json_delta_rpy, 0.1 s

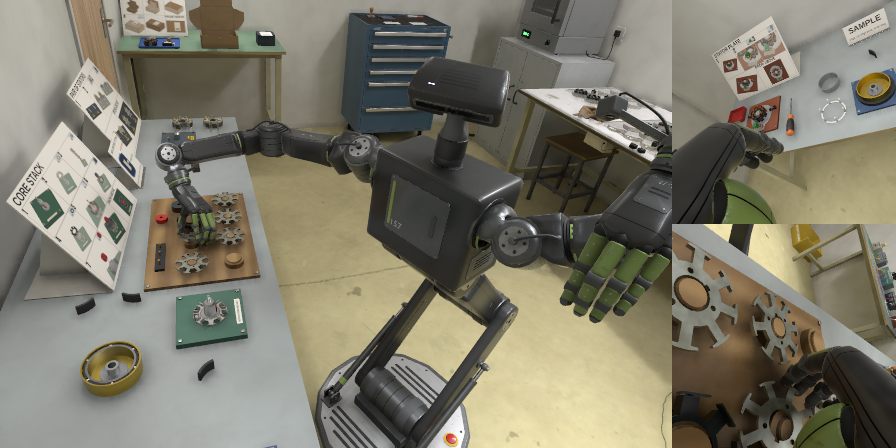R 401 -490 21, 34 17 -93, -46 89 0, 76, tips 15 2 125, 21 93 126, 4 94 125, -13 88 122, -27 87 110. L 281 402 438, 0 0 -100, -100 0 0, 96, tips 15 12 123, 21 -106 124, 4 -106 125, -13 -107 122, -28 -104 102. Base. Camera 804 495 774, -57 -60 -56, -76 65 7

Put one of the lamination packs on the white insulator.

{"right": {"position": {"x": 0.2, "y": 0.4, "z": 10.8}, "grip": 0.64}}
